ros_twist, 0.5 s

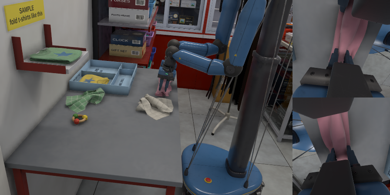R 426 -58 847, 15 9 -99, 99 -1 15, 35. L 432 64 846, 14 -9 -99, -99 0 -14, 22. Base. Camera 448 1448 1443, 5 -90 -43, -99 -9 7

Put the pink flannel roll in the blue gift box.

right_twist: {linear: {x: 0.011, y: 0.000, z: 0.051}, angular: {x: 0.00, y: 0.00, z: 0.00}}
right_gripper: {position: 0.031}
left_twist: {linear: {x: 0.009, y: 0.000, z: 0.050}, angular: {x: 0.00, y: -0.01, z: 0.00}}
left_gripper: {position: 0.017}
cmd_vel: {linear: {x: 0.000, y: 0.000}, angular: {z: 0.000}}
